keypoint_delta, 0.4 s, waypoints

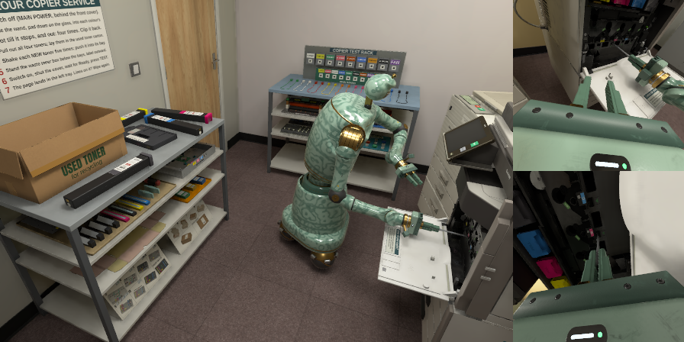R 878 1029 1201, 91 2 -40, -2 100 1, 4. L 897 954 1494, 42 35 -84, -90 0 -45, 28. Base. Camera 1629, 0 50 86, 100 0 0

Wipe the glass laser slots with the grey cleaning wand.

R461498517500513499499504500 L500500500 B500500500
